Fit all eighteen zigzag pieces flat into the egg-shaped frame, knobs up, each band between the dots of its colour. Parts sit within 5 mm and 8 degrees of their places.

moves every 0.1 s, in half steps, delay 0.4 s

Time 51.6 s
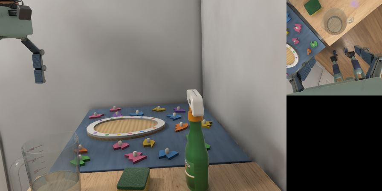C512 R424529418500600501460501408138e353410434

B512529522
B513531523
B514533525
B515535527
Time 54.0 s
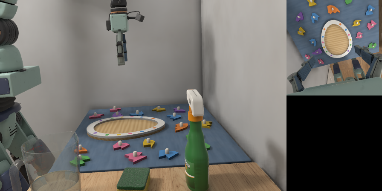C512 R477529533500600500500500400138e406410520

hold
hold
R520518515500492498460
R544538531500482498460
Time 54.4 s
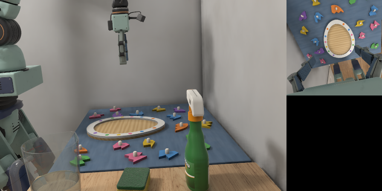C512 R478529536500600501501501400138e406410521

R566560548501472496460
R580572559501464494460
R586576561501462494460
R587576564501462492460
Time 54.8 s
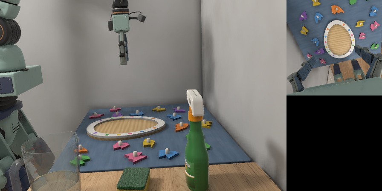C512 R480531538501600501505501400134e412413522

R587578566501462492460
R585578563503462492460
R585578563505462493466
R587578564505462493500
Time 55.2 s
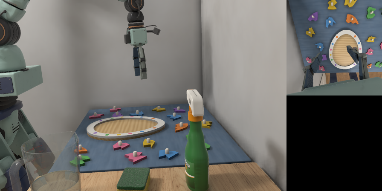C512 R497547550503600502531501405081e431427526

R587576564503462492500
R584574563503464492500
R571562551505470493500
R553546538505476495500
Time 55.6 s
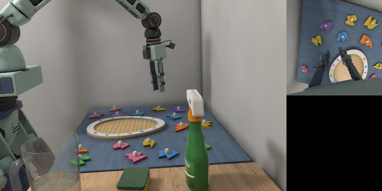C512 R514562563505600505554501416030e443443530

R529524521
R511508508501496496500
hold
hold
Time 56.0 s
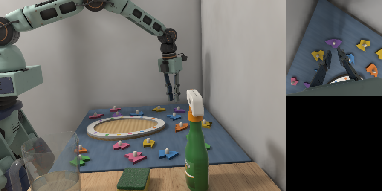C512 R532578577507599510575502434025e455474537

hold
hold
R500510500
R502522498
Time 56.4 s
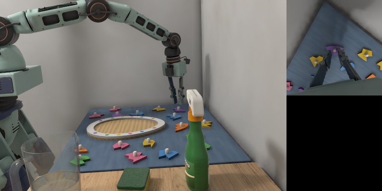C512 R534580579508599511577501437025e455475538

R502528498502500500500
R500522500
R500514500
R500506502500500500475
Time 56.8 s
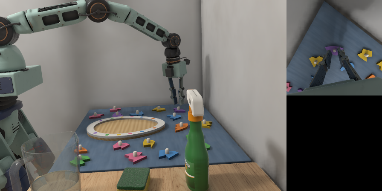C512 R534582579508599511577501436025e456477538

hold
R500500500
hold
hold
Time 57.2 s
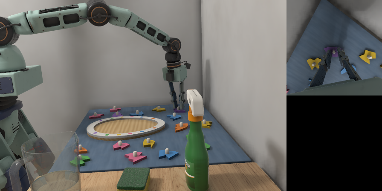C512 R535586579508599512577501436025e456480538

hold
R500496500
R500472500
R496446497500504500500
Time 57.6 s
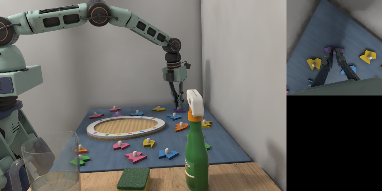C512 R535586579508599512577501436012e456480538

R478442485500524500500
R456458467500548500500
R431478449500574500500
R413492436500594500500
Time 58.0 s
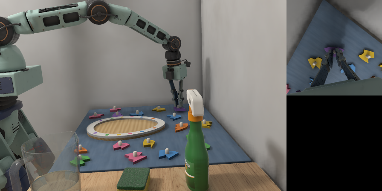C512 R535582579508599512577501436012e456478538

R403498433500602502500
R401500430499604504500
R401500430497604504500
R401500432498602502500
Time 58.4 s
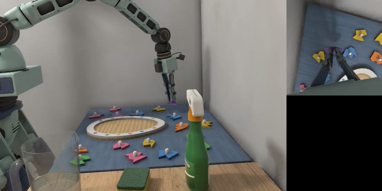C512 R521574569514599506535501406012e447451536

R401500432498604502500
R401502432500602502500
R403502433500602502500
R403500433500602502500
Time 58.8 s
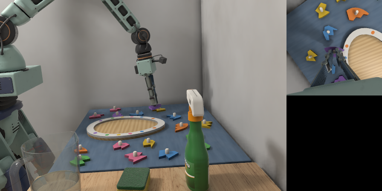C512 R500574553514599495459501409012e436437545

R403500435500602502500
R403502433499602504500
R405502433499600504500
R406502437500598502500
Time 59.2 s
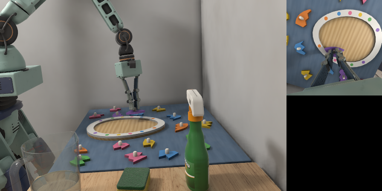C512 R479574538506599488407501465012e428431550

R421512448500582500500
R441520461500562502500
R467516477500534502500
hold
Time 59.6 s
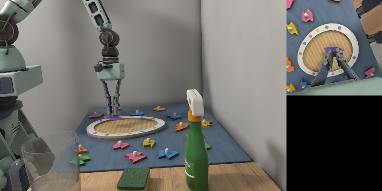C512 R458574523494599488408500539012e425427549

hold
hold
R502518500
R502534500
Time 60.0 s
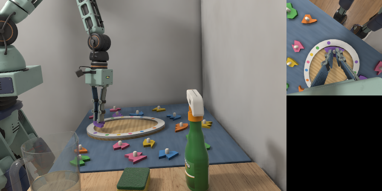C512 R450577517491599490424499564012e427428546

R502532500
R500522500
R496512499
R496508497
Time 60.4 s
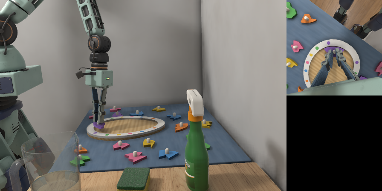C512 R450581518491599490423499564012e430431545

hold
hold
R498502500500500500513
hold
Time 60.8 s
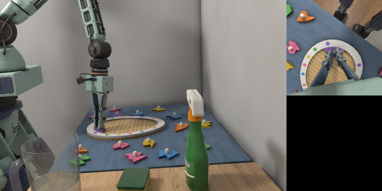C512 R450584517491599490423499564012e432433544

hold
hold
hold
hold
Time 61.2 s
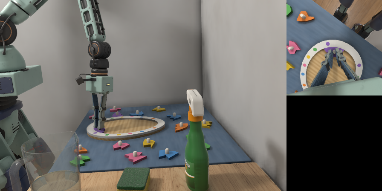C512 R450584517491599490423499564020e432433544

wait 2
R500480500
R499460504500496500500
R505462521500476498500
R510478540502450498500
R515492561504422501500
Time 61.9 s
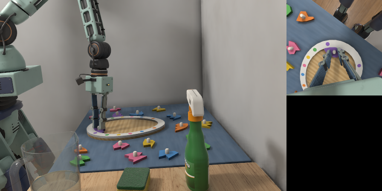C512 R450583517491599490423499564025e431432544

R519498576504404499500
R522502584504396499500
R521502586506394501500
R522500584506396503500
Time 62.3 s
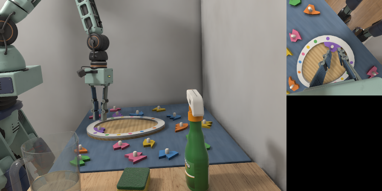C512 R451577525496599490406499533025e425427547

R522500584508394503500e506498485
R519500586507394505500e513504480
R520500582505396505500e517508484
R520500584503396505500
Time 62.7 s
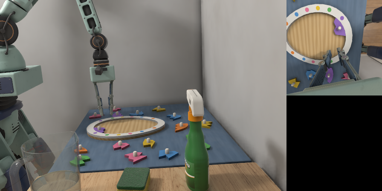C512 R456577544503600493410499456025e422426549

R518502580503400507500
R516514569503414507500
R513524548501438504500
R506518527502466500500
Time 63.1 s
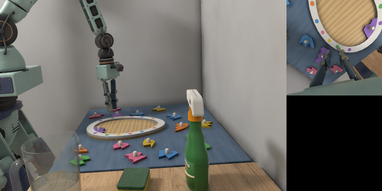C512 R460577562503600498470499405025e425427547

R503506509
hold
R498500498500500500500
R498502500
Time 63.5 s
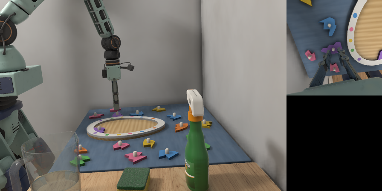C512 R462581574500600500518500402025e431433548

R500512500
R500524500
R500528498
R500522498
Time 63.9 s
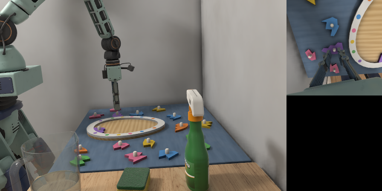C512 R462581573500600500519500402025e431433548

R500512500
R500506500500500500475
hold
R500500500
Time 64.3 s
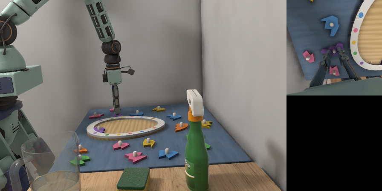C512 R462586573500600500519500402025e433436550

hold
hold
hold
R500496500
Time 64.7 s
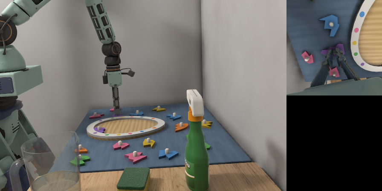C512 R462587573500600500519500402012e434437550

R500472500
R499446496500502502500
R490442472500506502500
R482456443500512500500
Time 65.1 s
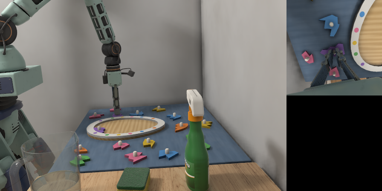C512 R462586573500600500519500402012e433437550

R475478413502518500500
R468492392500524502500
R465500381500526502500
R465502385500524500500
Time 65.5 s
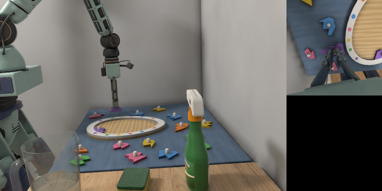C512 R460576567500600500514500401012e428428543

R470512404498520500500
R477520428498516502500
R489516464
R498506490
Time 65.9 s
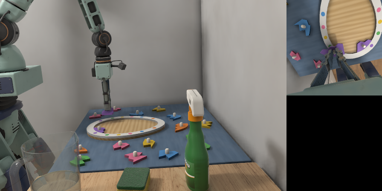C512 R454575543500600501496501400012e425423530

R500500500
hold
R500502500
R502516500
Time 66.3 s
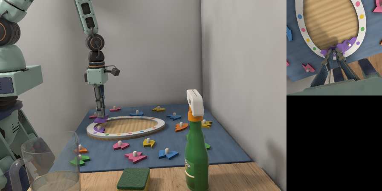C512 R451578533499600501489501401012e427424525

R502530500
R502530500
R500520500
R494512499
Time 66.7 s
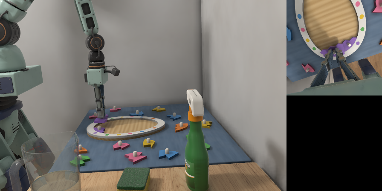C512 R451579533499600500489500401012e428425526

R490508499
R492504499
R496500499
R498500500
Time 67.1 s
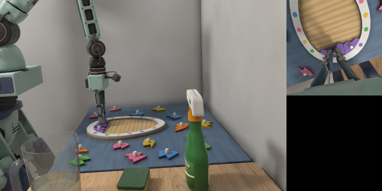C512 R450584533499600500489500401012e432429527

hold
R500500500500498500513
hold
R500500500500500500500
hold
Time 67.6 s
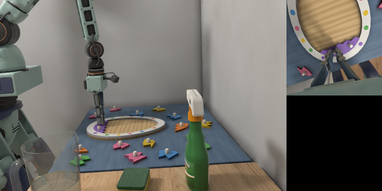C512 R449585533500600500489500401012e432429527

hold
hold
R500478500
R499460496
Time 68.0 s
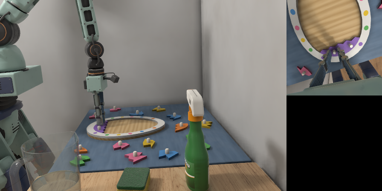C512 R449585533500600500489500401025e432429527

R496464473500506500500
R496478445500510500500
R495490414500516500500
R490498393500520500500
R489500383500522500500
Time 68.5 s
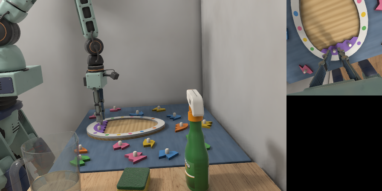C512 R449579532500600500489500401025e427424524

R490500381500522500500
R490500381500520500500
R489500383498520500500
R489500383498522500500
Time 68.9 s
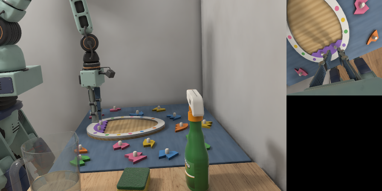C512 R448577512500600501476501403025e425423508

R489500385500522500500e469512426
R489500385500520500500e466514428
R491502387498520500500e471518437
R492514406498518500500
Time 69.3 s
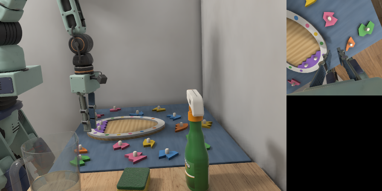C512 R446577486500600501461501408025e419424490

R494524430498514500500
R495520463
R500506488
hold
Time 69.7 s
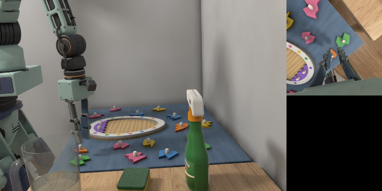C512 R445578461501600501447501415025e413428475

hold
R500512502
R500524500
R502526500
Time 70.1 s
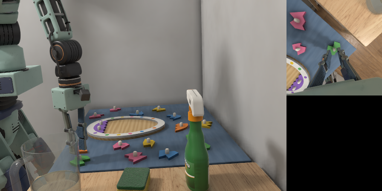C512 R444581454501600501443501418025e413431472

R502520500
R500514500
R500508500500500500475
hold
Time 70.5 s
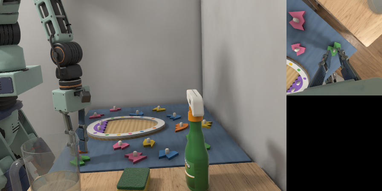C512 R444584455501600501444501417025e416433471

hold
hold
hold
hold
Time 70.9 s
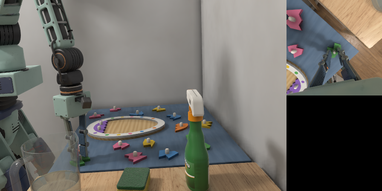C512 R445587455501600501443501417022e417435470

R500494500
R500470500
R501446504
R508444529500496500500
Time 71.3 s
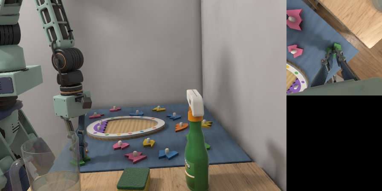C512 R445587455501600501444501417012e417435470

R517458561500490502500
R530478594500484502500
R537492615502480500500
R538500625502478500500
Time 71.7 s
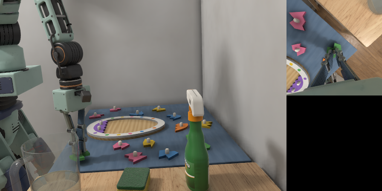C512 R445579456501600500444501417012e412428475

R539500627500478500500
R539500627500478500500
R536502621502478500500
R531512602502482500500
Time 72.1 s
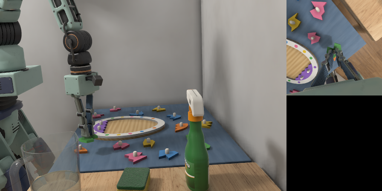C512 R451574477500600500455501411012e419424490

R523522576502486500500
R512516540
R504506513
hold
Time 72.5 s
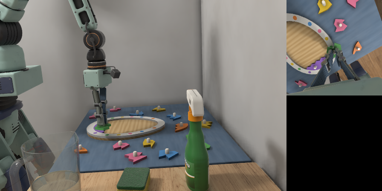C512 R459575504500600500470500404012e426424506

hold
hold
hold
R502514500
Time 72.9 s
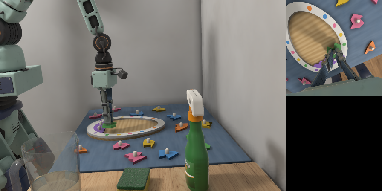C512 R461578512500600501474500403012e429426509

R502528498
R500530498
R500522500
R496514499
